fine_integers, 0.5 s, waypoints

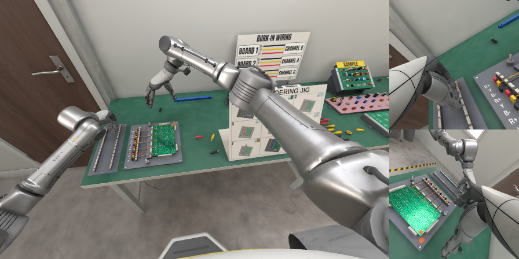R 724 56 148, -1 0 -100, -26 97 0, 104, tips 9 -10 133, 25 112 135, 7 113 135, -11 113 131. L 693 303 34, 9 -14 -99, -100 0 -9, 0, tips 18 -40 122, 19 -62 123, 7 -47 80, -10 -44 71. Base. Camera 134 -10 597, 65 -10 -75, -15 -99 0
72399,5561,14816,4105,-31057,-14,10370,875,-1005,13305,2489,11232,13490,650,11274,13532,-1138,11319,13131,69344,30341,3419,21874,-21918,2609,0,1788,-3965,12207,1924,-6156,12347,696,-4657,7967,-1047,-4367,7132,0,0,0

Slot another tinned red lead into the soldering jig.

72395,5562,14849,4109,-31061,-23,10370,877,-993,13308,2491,11221,13493,655,11266,13535,-1140,11305,13136,71929,34498,1148,22552,-22009,3433,0,1785,-3959,12204,1877,-6123,12361,655,-4658,7917,-1046,-4366,7141,1,2,-3
